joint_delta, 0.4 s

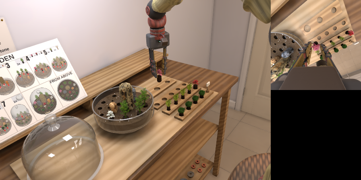R joints 43 25 22 71 0 62 7, 521 -463 186, 0 0 -100, -77 -64 0, 34. Torso joints 247. Camera 223 422 644, 38 -77 -51, -92 -39 -9

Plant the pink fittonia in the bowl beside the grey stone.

R437463510537503491977494
